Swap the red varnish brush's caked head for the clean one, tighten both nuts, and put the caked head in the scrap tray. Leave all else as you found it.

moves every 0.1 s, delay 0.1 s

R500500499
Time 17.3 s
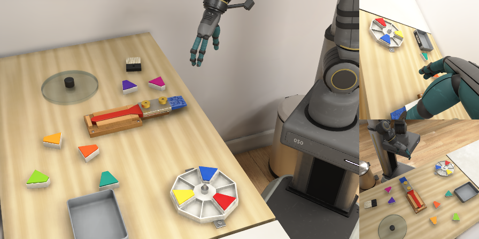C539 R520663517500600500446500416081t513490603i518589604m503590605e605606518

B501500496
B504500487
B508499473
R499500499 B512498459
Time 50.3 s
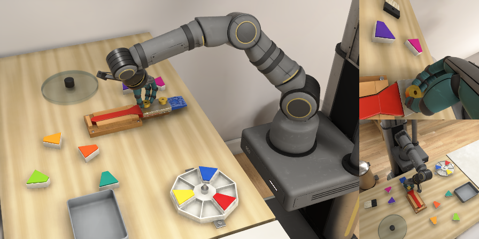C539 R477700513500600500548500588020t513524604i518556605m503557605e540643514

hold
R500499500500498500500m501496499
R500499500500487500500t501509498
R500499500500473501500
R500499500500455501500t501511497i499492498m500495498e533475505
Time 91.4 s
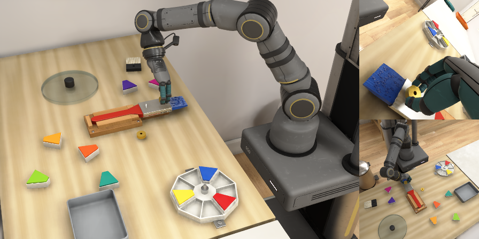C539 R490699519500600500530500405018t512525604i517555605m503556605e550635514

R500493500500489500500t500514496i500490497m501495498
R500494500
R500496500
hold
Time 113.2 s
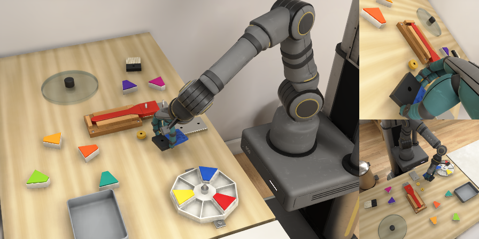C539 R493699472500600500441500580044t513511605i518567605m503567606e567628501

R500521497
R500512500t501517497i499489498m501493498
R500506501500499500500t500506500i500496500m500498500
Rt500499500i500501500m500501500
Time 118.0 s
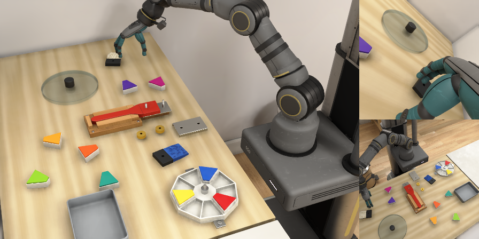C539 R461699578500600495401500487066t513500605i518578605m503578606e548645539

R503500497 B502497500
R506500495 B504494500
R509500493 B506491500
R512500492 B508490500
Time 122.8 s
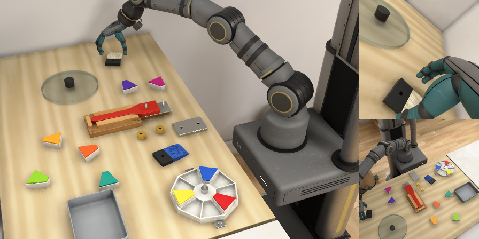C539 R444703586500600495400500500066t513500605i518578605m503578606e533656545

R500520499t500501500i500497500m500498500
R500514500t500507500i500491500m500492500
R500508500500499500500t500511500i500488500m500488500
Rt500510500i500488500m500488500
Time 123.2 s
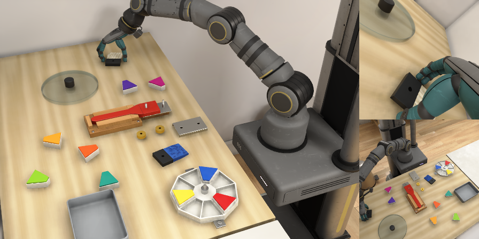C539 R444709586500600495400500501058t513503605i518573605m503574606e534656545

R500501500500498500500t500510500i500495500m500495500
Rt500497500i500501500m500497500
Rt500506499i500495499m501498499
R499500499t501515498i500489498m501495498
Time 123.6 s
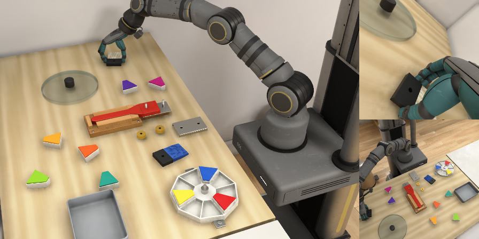C539 R444710586500600495400500499048t513507605i518568605m503567606e533656546

Rt501523497i500485498m501493498
hold
Rt502523496i499485497m500491498
R500498500i499485497
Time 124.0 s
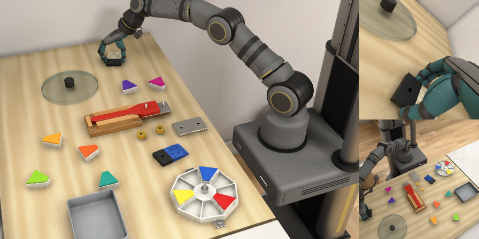C539 R444710586500600495400500499045t512509605i518566605m504566605e533657546

R500489500
R500477500500501500500t502523496
R500461499500504500500
R502449496501508499500
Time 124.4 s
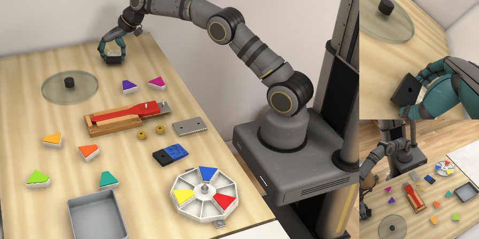C539 R444706586500600495400500500044t513509605i518565605m503566605e533656546

R510446483501516499500
R520450468502524499500
R533466451501530499500
R541481440501533499500
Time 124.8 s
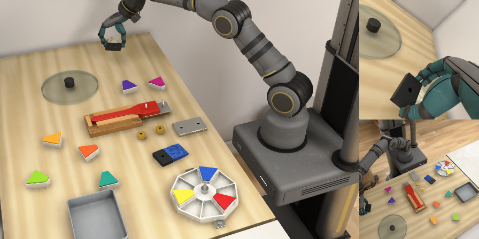C539 R446693582500600496401501513044t513509605i518565605m503566605e537648540

R546493435501535499500
R548498432501535499500
R548500431501535499500
R547501431501534499500
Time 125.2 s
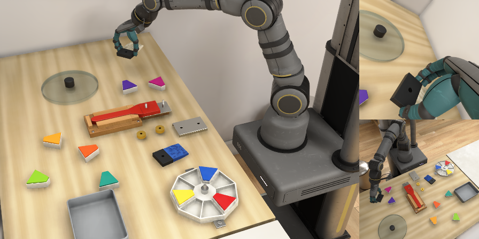C539 R461688561500600497414501551044t513509605i518565605m503566605e553631520

R546501432501534498500
R546500433502534499500
R544499436503533499500
R542499439503531499500
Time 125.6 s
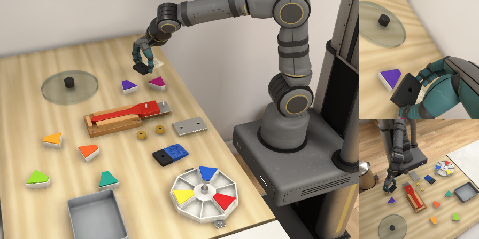C539 R474688543500600497434502575044t513509605i518565605m503566605e569625514

R536499446502525499500
R531499454502518499500
R524499464501511499500
R518499473
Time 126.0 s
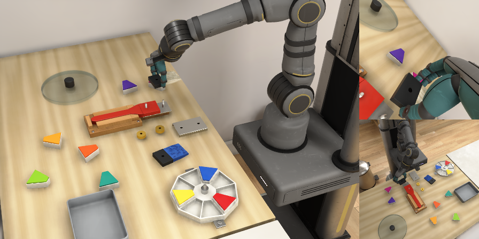C539 R488688524499600500459500591044t513509605i518565605m503566605e577625514

R511500483500503499500
hold
hold
hold
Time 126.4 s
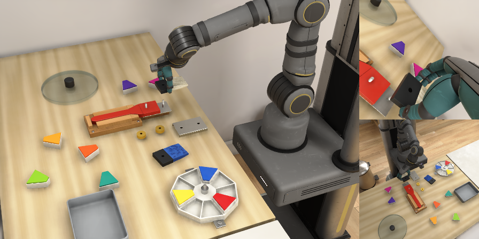C539 R492688519499600500463500593044t513509605i518565605m503566605e579625514

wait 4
R499500501
hold
hold
R498506501500501500500
R498512502500502500500
R498518503500503500500
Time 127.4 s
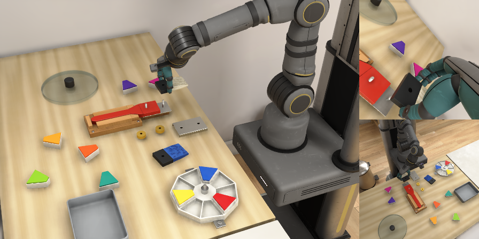C539 R492688519500600500463500593044t513509605i518565605m503566605e578625514

R498521503500504500500
R499521503
R499518501
R499512501
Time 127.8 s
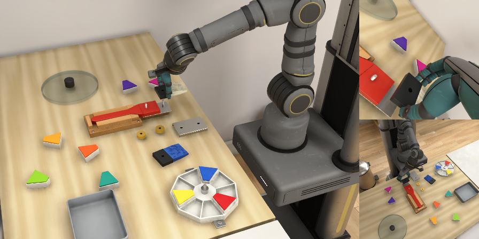C539 R491694520500600500466500594044t513509605i518565605m503566605e576625513

hold
Rt503523496m500492499
hold
hold
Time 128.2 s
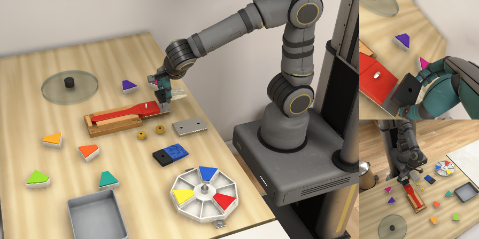C539 R491697520500600500467500594044t513509605i518565605m503566605e575625512

R500500500
R500502500
R500504500
R500505500
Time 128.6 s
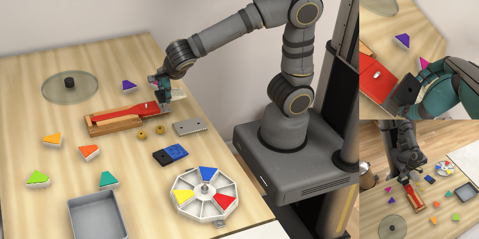C539 R491697520500600500467500594044t514509605i518565605m503566605e575625512

R500505500
R499504500
R499504500
R499505500
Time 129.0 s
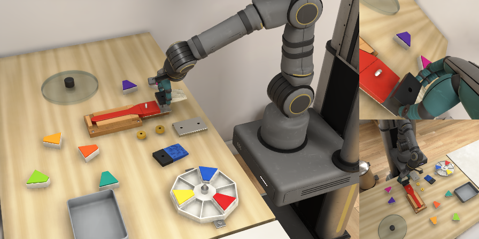C539 R491699520500600500467500594044t514509605i518565605m503566605e574625512

R500507500t500523496
R500508500
R500508500
R500508501
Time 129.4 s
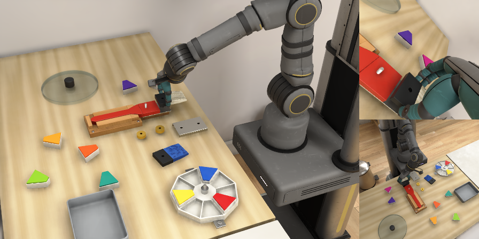C539 R491700520500600500467500594044t514509605i518565605m503566605e573625512

R499508501
R499508501
R499508500
R500507500
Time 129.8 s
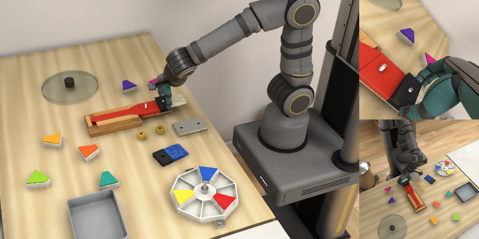C539 R491703520500600500467500594044t513509605i518565605m503566606e572625512

R500507500
R500506500
hold
hold
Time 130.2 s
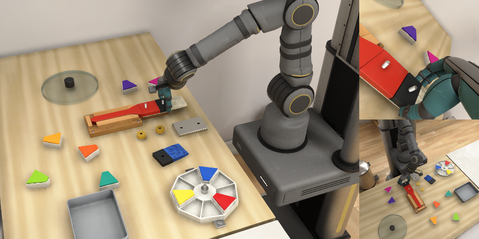C539 R491706520500600500467500594044t513509605i518565605m503566606e572625511

hold
R499500500
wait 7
Rt500518498i500488498m500494499
R500502500t500507500i500495500m500498500
Rt500499500i500501500m500501500
Rt500499500
Rt500499500i500502500m500502500
Rt500498500i500502500m500502500
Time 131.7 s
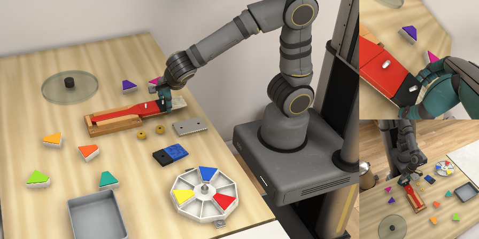C539 R491706520500600500467500594048t513507605i518567605m503567606e572625511

Rt500496500i500506500m500506500
Rt500492500i500510500m500511500
Rt500494500m500509500
Rt500497500
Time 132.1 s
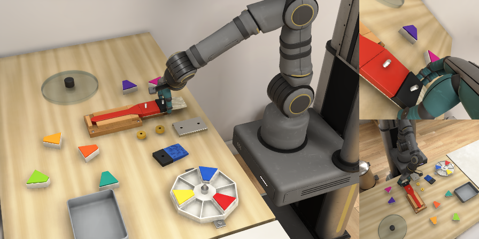C539 R491706520500600500467500594054t513504605i518571605m503571606e571625511

R499499500
R499492500
R500483499t500499500i500502500m500502500
R504472495
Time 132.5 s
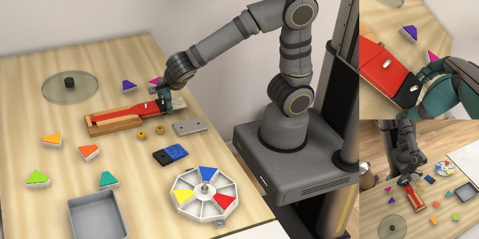C539 R491706520500600500467500594065t513500605i518578605m503578606e572625511

R510465489500499500500
R520469476500498500500
R529477465500497500500
R535489458500497499500
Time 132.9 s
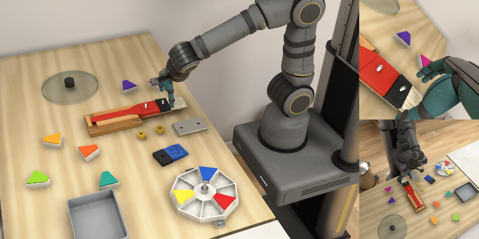C539 R493697517499600500466500594068t513499605i518579605m503580606e577625513

R536497459500497499500
R531505465
R525511471500498499500
R516514481
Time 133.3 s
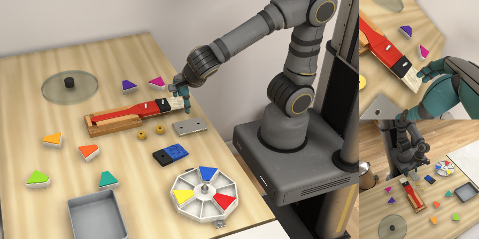C539 R505694505500600500463500593068t513499605i518580605m503580606e584625515

R510515488
R504511494
R502507498
hold
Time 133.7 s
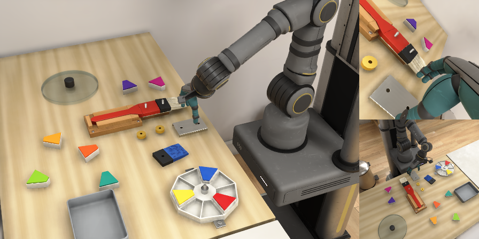C539 R509699500500600501462500593068t513499605i518580605m503580606e584625515

hold
hold
R499507500
R499514500499501500500
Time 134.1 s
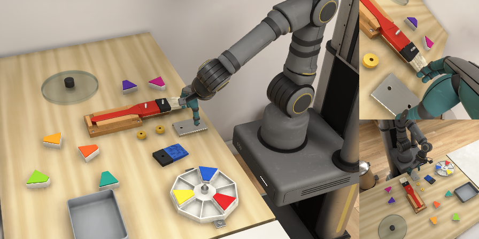C539 R509699500500600500462500593068t513499605i518580605m503580606e584625515

R499521501
R499524501500502500500
R499523501
R500520500t500502500i500497500m500498500
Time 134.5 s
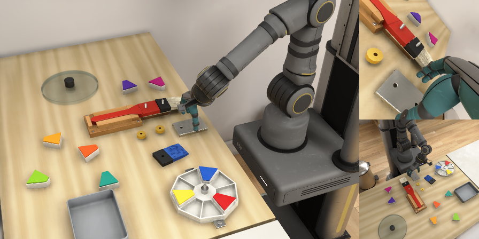C539 R509704500500600500463500593068t513499605i518580605m503580606e582625514

R500514500t500508500i500492500m500492500
R500508500500499500500t500511500i500488500m500489500
R499503500t500511500i500488500m500489500
R499501500500498500500t500500499i500499500m500500499
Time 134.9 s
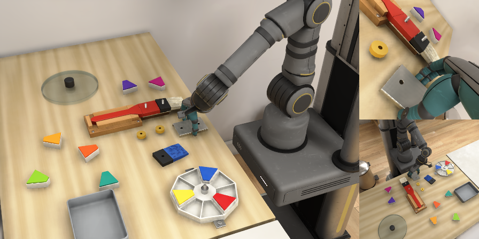C539 R509709500500600500464500593056t513505605i518573605m503573606e579625512

Rt500507500i499497500m501500499
Rt501515499i499493499m501498499
Rt501520498i499489499m500494499
Rt501518498
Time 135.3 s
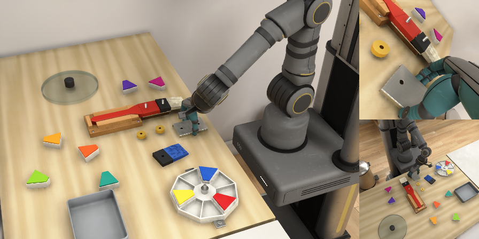C539 R509710500500600500462500593052t513507604i518571605m504572605e580625512

Rt501520498i500486499m500491499
hold
R499498501
R500491501t501520497
R499480501
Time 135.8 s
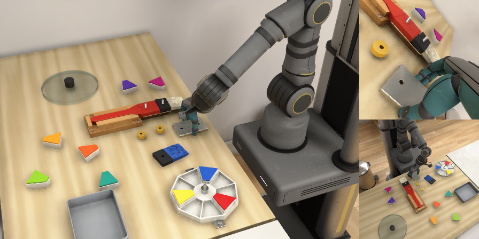C539 R509710500500600500462500593050t513508605i518570605m503570605e580625512

R497467502
R491458506
R476461515
R460469526499501500500
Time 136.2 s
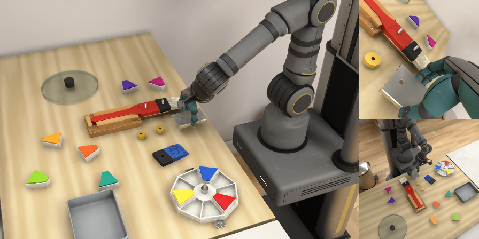C539 R508700500500600500462500593050t513508604i518570606m503570605e583625514

R450482533
R447492535
R452499532
R459503528
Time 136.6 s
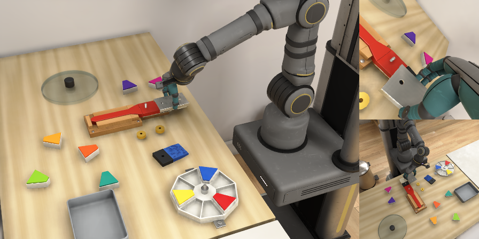C539 R496694508501600499463501593050t513508604i518570606m503570605e578625512

R469507521501500501500
R479509515
R488508508
hold
